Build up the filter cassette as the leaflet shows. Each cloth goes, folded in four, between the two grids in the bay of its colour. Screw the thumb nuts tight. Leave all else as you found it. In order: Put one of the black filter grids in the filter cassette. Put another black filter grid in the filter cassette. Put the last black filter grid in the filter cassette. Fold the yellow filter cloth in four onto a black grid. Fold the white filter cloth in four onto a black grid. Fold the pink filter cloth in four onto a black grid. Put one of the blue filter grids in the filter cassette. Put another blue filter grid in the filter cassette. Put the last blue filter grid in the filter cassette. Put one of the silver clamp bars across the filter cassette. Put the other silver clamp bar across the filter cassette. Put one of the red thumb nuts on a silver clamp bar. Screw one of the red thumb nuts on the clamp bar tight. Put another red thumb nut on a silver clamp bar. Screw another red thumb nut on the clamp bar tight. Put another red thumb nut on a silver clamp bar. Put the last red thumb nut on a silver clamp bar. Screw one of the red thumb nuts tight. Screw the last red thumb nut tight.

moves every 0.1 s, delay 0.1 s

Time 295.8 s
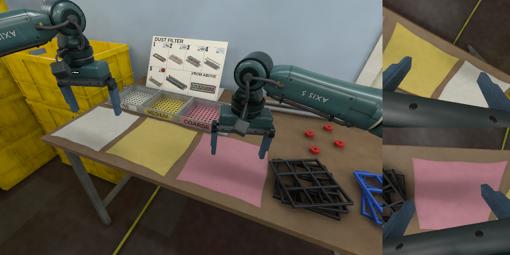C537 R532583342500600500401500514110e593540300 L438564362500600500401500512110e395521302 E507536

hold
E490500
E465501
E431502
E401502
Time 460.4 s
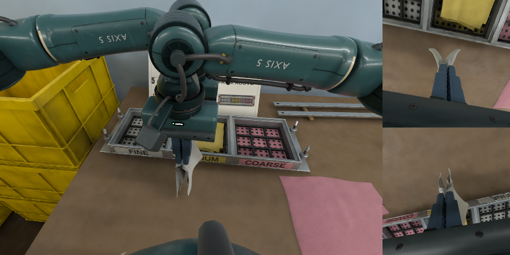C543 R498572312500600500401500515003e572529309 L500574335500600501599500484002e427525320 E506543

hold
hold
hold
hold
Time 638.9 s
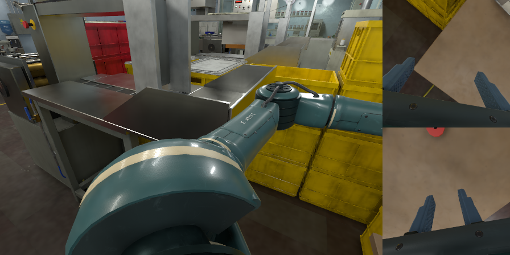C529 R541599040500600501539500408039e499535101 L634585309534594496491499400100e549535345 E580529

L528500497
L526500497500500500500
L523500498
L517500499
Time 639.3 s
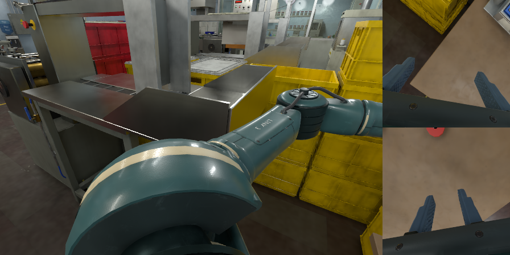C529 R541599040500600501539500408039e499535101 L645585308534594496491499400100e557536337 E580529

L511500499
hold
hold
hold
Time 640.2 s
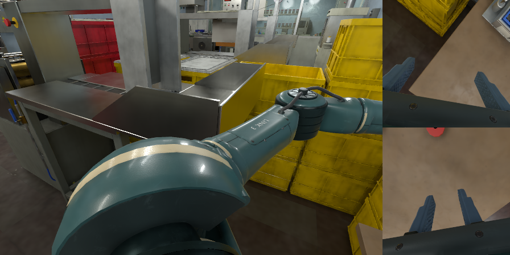C530 R563599046500600501550500413039e514535101 L638585324534594501503500400100e546536341 E573530

E365520
E347523
E336524
E332525
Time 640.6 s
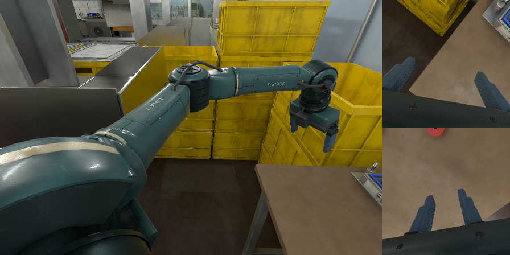C535 R653597109500600501588500453039e582533129 L568583384529594519556500417100e481534349 E541534

E337524
E349522
E369519
E395516
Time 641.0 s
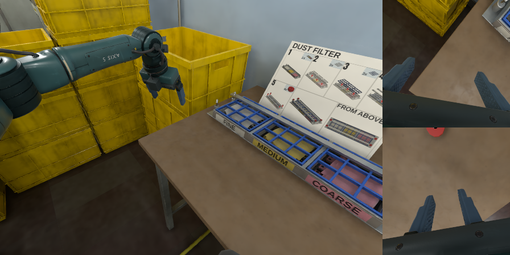C540 R697596233499600501598500520039e629531204 L457582393510594533596500471100e412533311 E502540

E426511
hold
hold
hold
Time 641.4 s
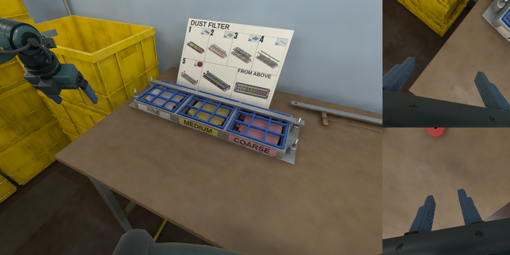C543 R688595292499600500588500548039e632531244 L412581373500594534600500500100e393532282 E484543

hold
hold
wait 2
B499499501
B495495504
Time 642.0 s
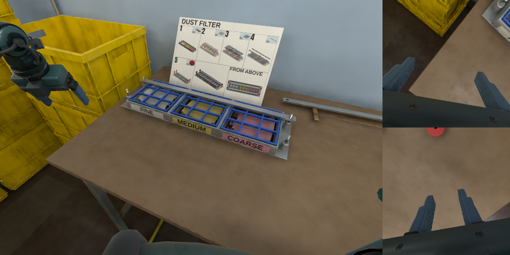C543 R687595297499600500587500550039e631531247 L409581371499594534600500503100e392532279 E483543

B489487510
B482479517
L501499500 B476472522
B472469525
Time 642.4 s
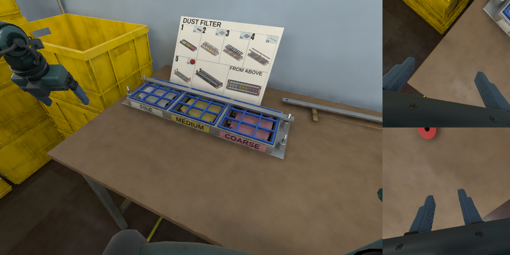C543 R687595296499600500587500550039e631531247 L409581371499594534600500503100e392532279 E483543

B470467526
B471467526
B473469524
B478475521
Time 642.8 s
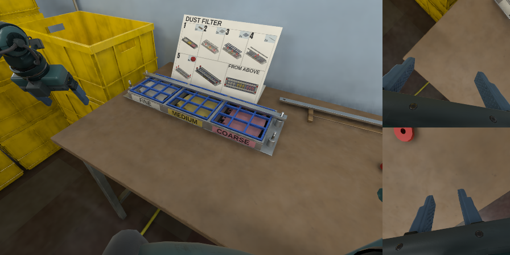C543 R687595297499600500587501550039e631531247 L409581371499594534600500503100e392532279 E483543

B484482515
B491490509
B496495507
B495494517
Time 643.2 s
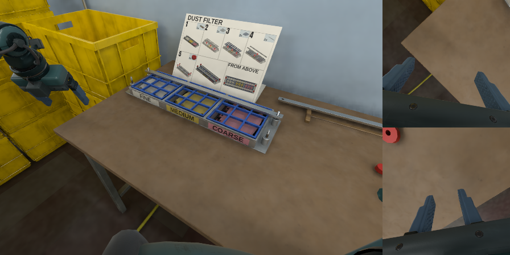C543 R687595297499600500587501550039e631531247 L408581371499594534600500503100e392532279 E483543

B490488535
B485482550
B483480554
B485483547
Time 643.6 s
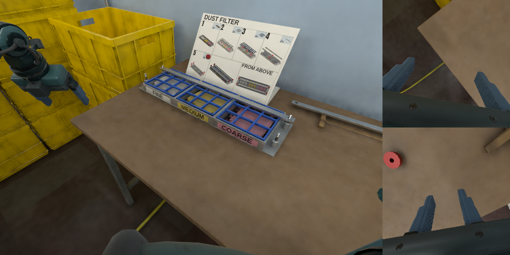C543 R687595297499600500587500550039e631531247 L408581371499594534600500503100e392532279 E483543

B490489531
hold
B500500501
B500500500
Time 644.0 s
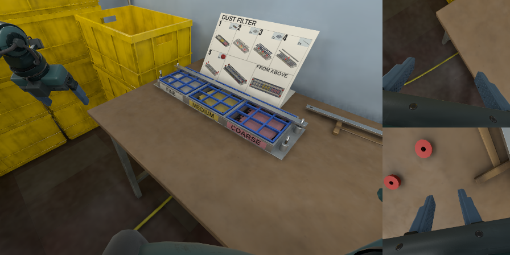C543 R687595297499600500587501550039e631531248 L409581371499594534600500503100e392532279 E483543

B499499504
B498498506
B497498508
B497497509
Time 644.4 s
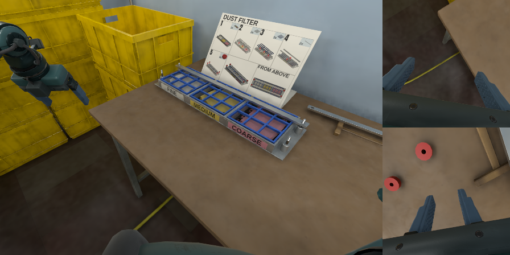C543 R687595296499600500587500550039e631531247 L409581371499594534600500503100e392532279 E483543

B497496510
B496496511
B496495513
B496495514
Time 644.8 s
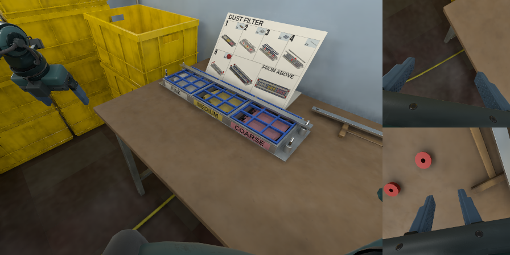C543 R687595297499600500587500550039e631531247 L409581371499594534600500503100e392532279 E483543

B495495515
B495495516
B495494516
B495494517
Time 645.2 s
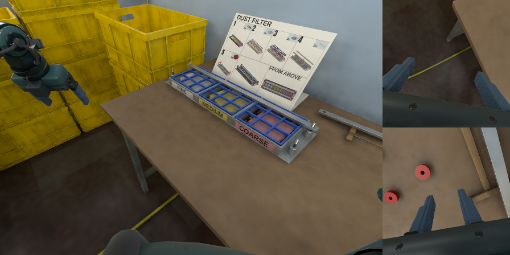C543 R687595297499600500587500550039e631531247 L409581371499594534600500503100e392532279 E483543

B494494518
B494494518
B494494518
B495494518
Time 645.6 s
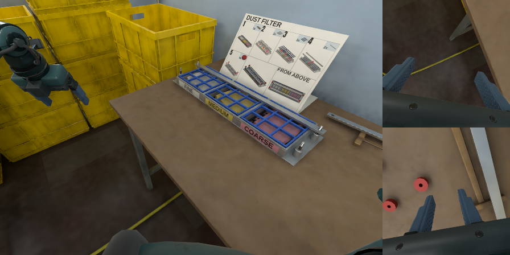C543 R687595297499600500587500550039e631531247 L409581371499594534600500503100e392532279 E483543

B495493518
B494493518
B494494518
B494495517
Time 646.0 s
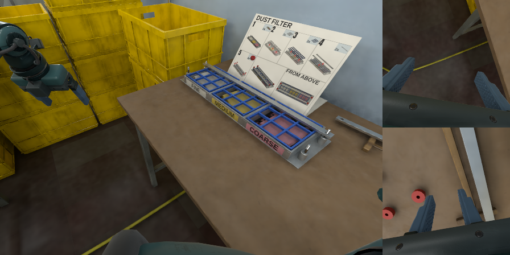C543 R687595297499600500587501550039e631531247 L408581371499594534600500503100e392532279 E483543

B495494516
B495494516
B496495515
B496495514
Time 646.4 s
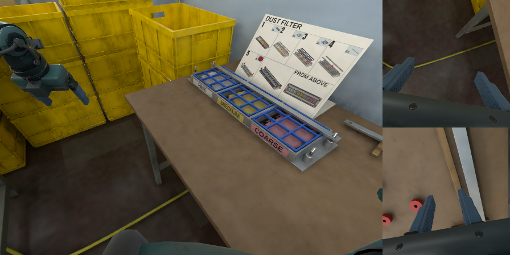C543 R687595297499600500587501550039e631531247 L408581371499594534600500503100e392532279 E483543

B496496513
B496496512
B496496511
B497497509
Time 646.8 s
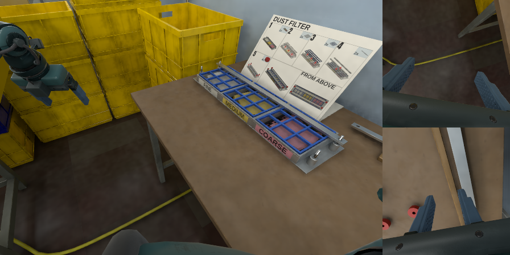C543 R687595297499600500587500550039e631531247 L409581371499594534600500503100e392532279 E483543

B498497508
B498498506
B498498505
hold
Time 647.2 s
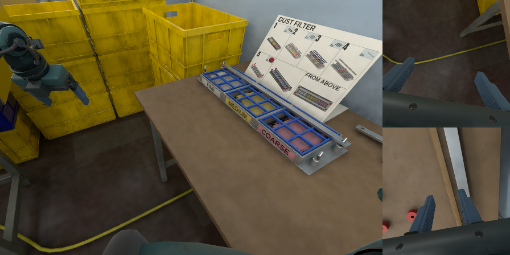C543 R687595297499600500587500550039e631531247 L409581371499594534600500503100e392532279 E483543

B500500502
hold
hold
hold
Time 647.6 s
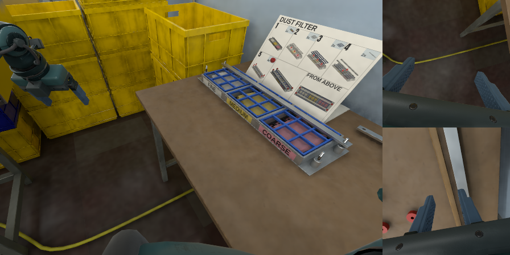C543 R687595297499600500587500550039e631531247 L409581371499594534600500503100e392532279 E483543

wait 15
R502501505
R504503510500499500500
R506507516
R508510517500498499500
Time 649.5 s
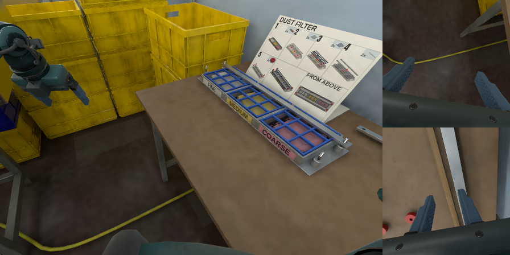C543 R687595299499600500586500550039e632531250 L409581371499594534600500503100e392532279 E483543

R508514514
R507516508
R505515504
R503512501
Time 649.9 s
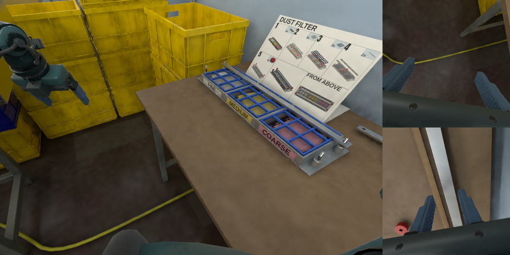C543 R691602304500600500586500552039e632535260 L409581371499594534600500503100e392532279 E483543

R501507500
hold
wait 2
R500501500
R500502500
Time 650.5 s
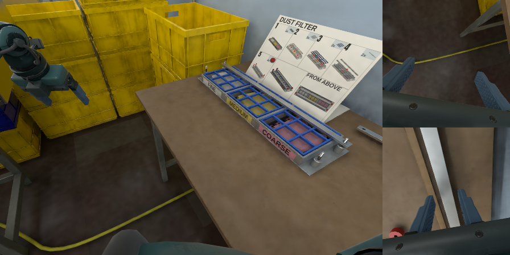C543 R691604304500600500586500552039e632535261 L409581371499594534600500503100e392532279 E483543

R500504500
R500505500
R500506500
R500506500
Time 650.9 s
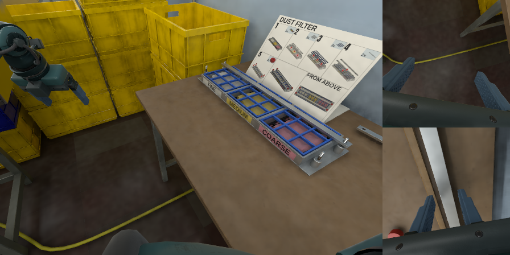C543 R691606304500600500586500552039e632536261 L409581371499594534600500503100e392532279 E483543

R500506500
R500506500500499500500
R500505500
R500504500
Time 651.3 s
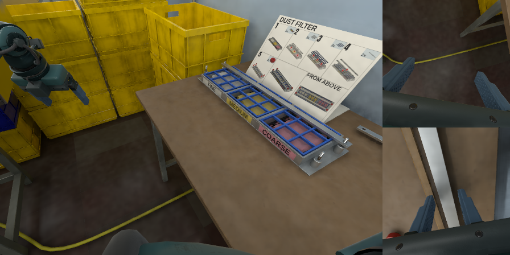C543 R691608304500600500585500552039e632537262 L409581371499594534600500503100e392532279 E483543

R500503500
hold
hold
R500500500500500500470
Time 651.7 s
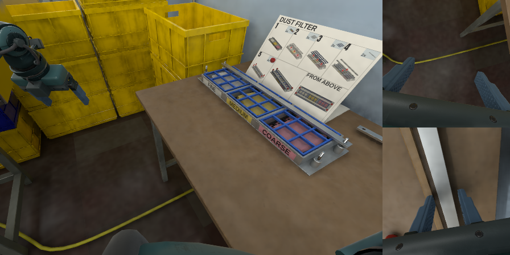C543 R691609304500600500585500552039e632537262 L409581371499594534600500503100e392532279 E483543

hold
hold
hold
hold
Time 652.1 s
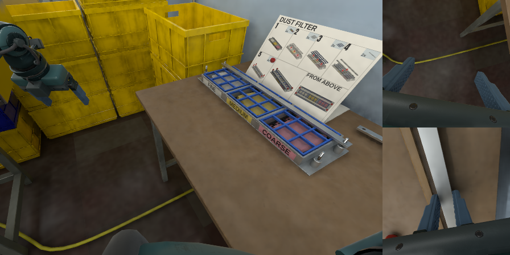C543 R691610304500600500585500552022e632537262 L409581371499594534600500503100e392532279 E483543

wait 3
R500496500
R500493500
R500489499
R500486500
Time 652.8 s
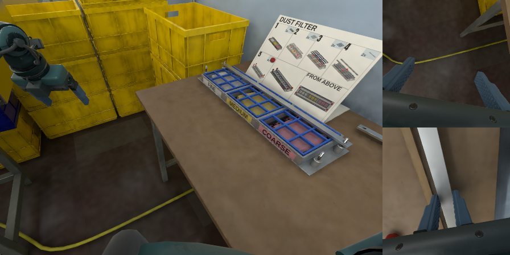C543 R691608304500600500585500553022e632536262 L409581371499594534600500503100e392532279 E483543

R500486500
R499490500
R500495500
R500498500
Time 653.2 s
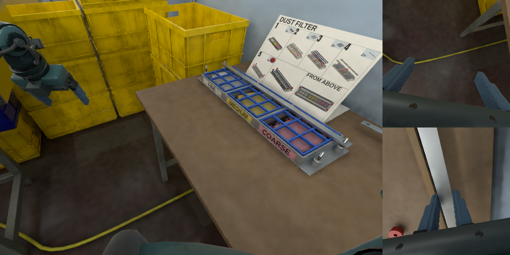C543 R691603304500600500585500553022e632535261 L409581371499594534600500503100e392532279 E483543

hold
hold
R498496499
R496492497
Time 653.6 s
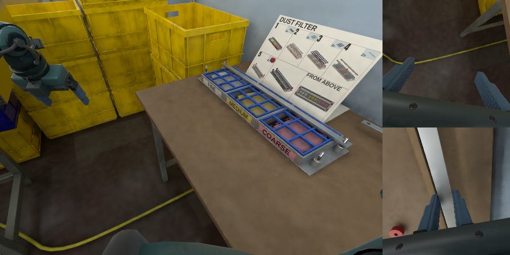C543 R691603304500600500585500552022e632535260 L409581371499594534600500503100e392532279 E483543

R491486495
R487482493e500493476
R481480490
R475482488
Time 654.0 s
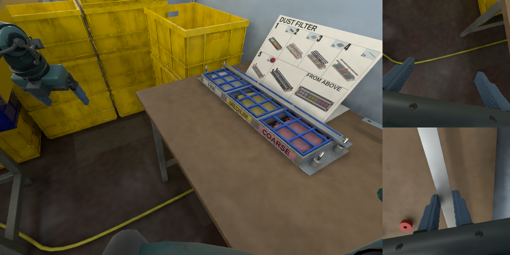C543 R686597301501600500585500552022e632531251 L409581371499594534600500503100e392532279 E483543

R468485489
R463488492
R459490495500499501500
R456492497e493492476
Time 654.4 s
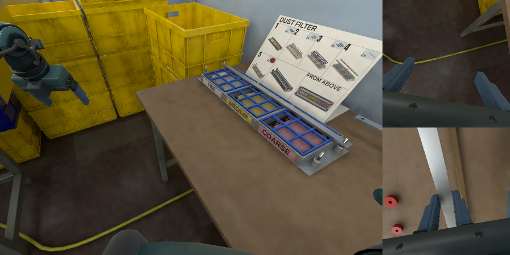C543 R673592298501600500585499552022e630527240 L409581371499594534600500503100e392532279 E483543

R456494500e493495479
R458496502501499501500e494495484
R461497504500497501500e496496490
R463499507500496501500
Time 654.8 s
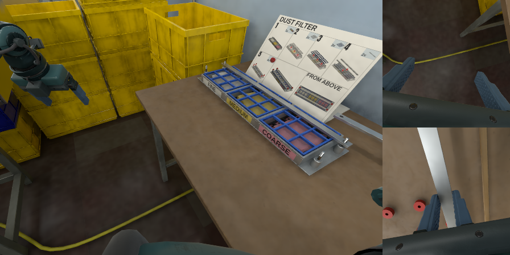C543 R654590299501600500584499554022e626523230 L409581371499594534600500503100e392532279 E483543

R464500510500495501500
R464500513500495501500
R464499516500495501500
R464499518500494500500
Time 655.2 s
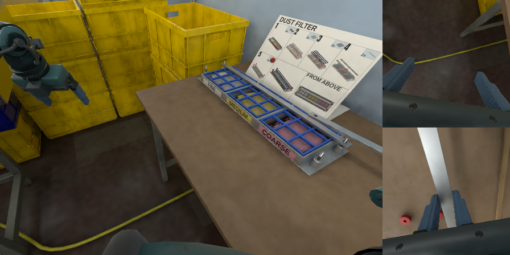C543 R639590304500600500580500560022e627522232 L409581371499594534600500503100e392532279 E483543

R464499519501494500500e505505515
R464499521501495501500
R464499522501495501500
R464500522500495500500
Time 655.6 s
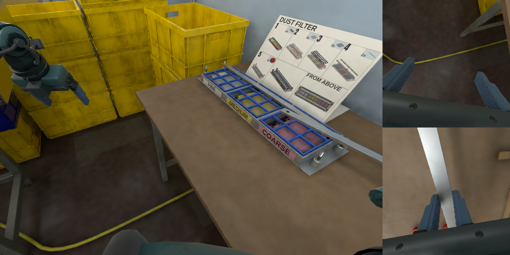C543 R624590313500600500575500566022e629524239 L409581371499594534600500503100e392532279 E483543

R464500523500494500500
R464499524500494501500
R463499523500495501500
R463499522500495500500
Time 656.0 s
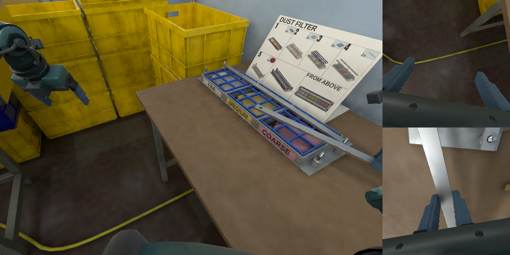C543 R609590323500600500570500571022e631526252 L409581371499594534600500503100e392532279 E483543

R463499521501495500500
R463499519501494501500
R463499517501494501500
R463499517500493501500
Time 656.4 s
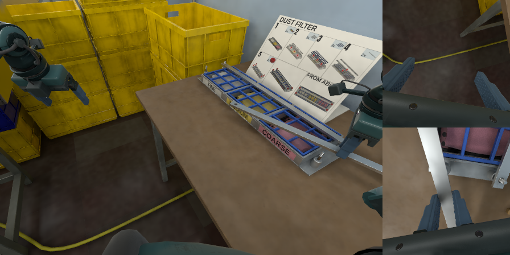C543 R594590331500600500564500577022e631531266 L409581371499594534600500503100e392532279 E483543

R463500516500493500500
R463500516500493500500
R462499515501493501500
R462498515501493501500
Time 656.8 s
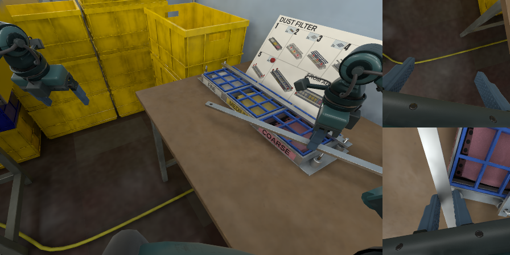C543 R578590338500600500556500583022e627538282 L409581371499594534600500503100e392532279 E483543

R462499515500492501500
R461499515500492501500
R461499514501493500500e478510536
R461499513501493500500
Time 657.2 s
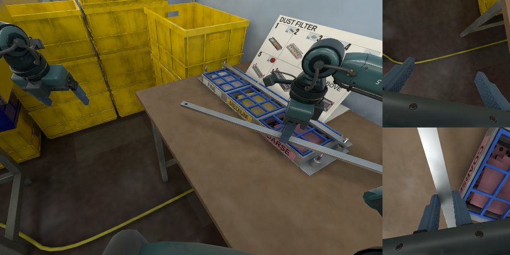C543 R562590344500600500547500588022e619543297 L409581371499594534600500503100e392532279 E483543

R461499513500493501500
R461499511500492501500
R461499511501493500500
R461499510501493500500
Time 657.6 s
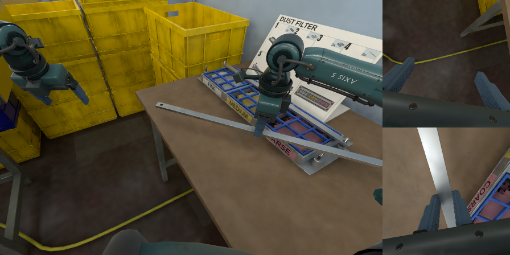C543 R546589350500600500537500593022e608547311 L409580371499594534600500503100e392532279 E483543

R461499508500493501500
R461499507500492501500
R462499506500493500500
R461499506500493500500
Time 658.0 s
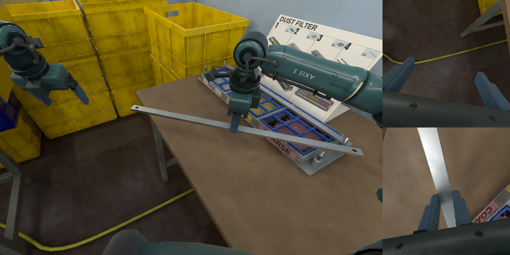C543 R529589353500600500527500596022e595549321 L409580371499594534600500503100e392532279 E483543

R460499505501493501500
R460499504501492501500
R460499503500492500500
R460500502500493500500
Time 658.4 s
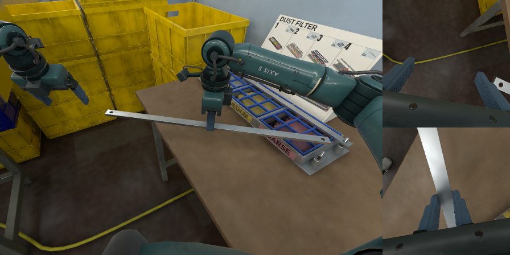C543 R515589355500600500517500598022e584549326 L409580371499594534600500503100e392532279 E483543

R460500501500493501500
R459499501501493501500
R460499500501493500500
R461499499500493500500
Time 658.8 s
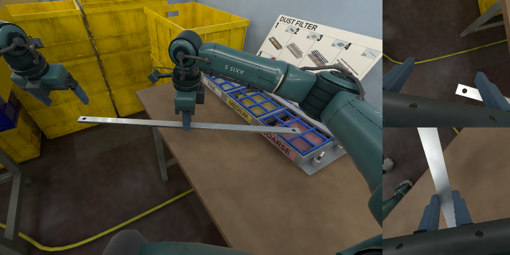C543 R496590356500600500506500600022e565549332 L409580371499594534600500503100e392532279 E483543

R467499499500494501500
R473499499500495501500
R482499499
R489499499501498500500
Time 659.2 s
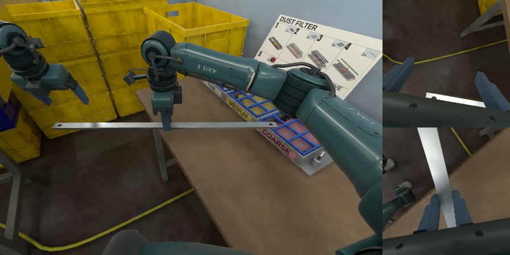C543 R485590356500600500499500600022e556548332 L409580371499594534600500503100e392532279 E483543

R495499499
R499499499500500500500
hold
hold
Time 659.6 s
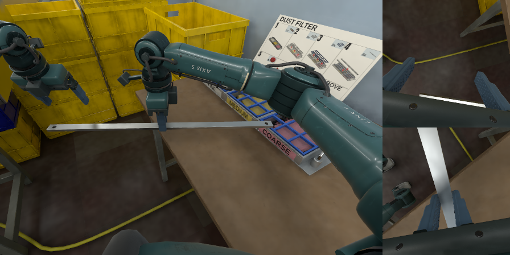C543 R483590355500600501498499600022e553548332 L409580371499594534600500503100e392532279 E483543

R500499500 B500500499
B502503492
B507507479
B512512463
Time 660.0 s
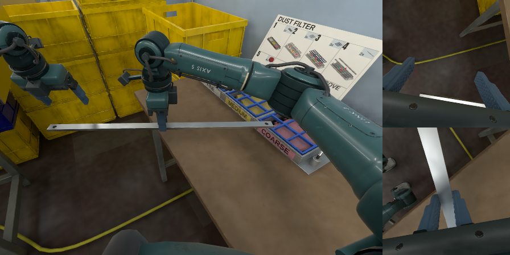C543 R483589356500600501498499600022e553548333 L408580371499594534600500503100e392532280 E483543

B517517449
B521521439
B524523431
B525524427
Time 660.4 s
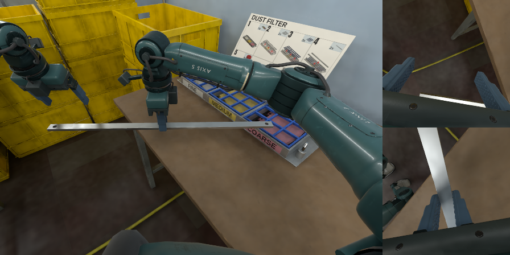C543 R483589355500600501498499600022e553548333 L409581371499594534600500503100e392532279 E483543

B525524425
B524523429
B522520435
B518517445
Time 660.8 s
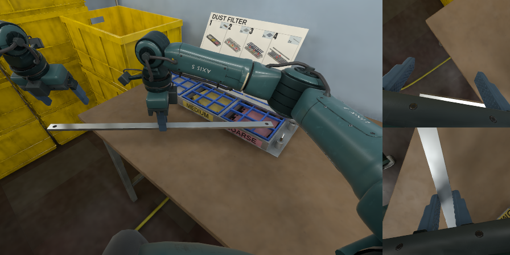C543 R483590355500600500498500600022e553548332 L409581371499594534600500503100e392532279 E483543

B514514458
B509510472
B504504487
B502502494
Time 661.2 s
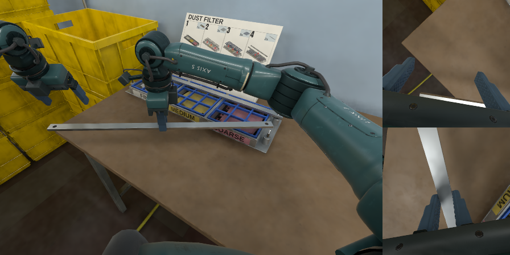C543 R483590355500600500498500600022e553548332 L409581371499594534600500503100e392532279 E483543

B505505493
B510511485
B515516478
B519521471
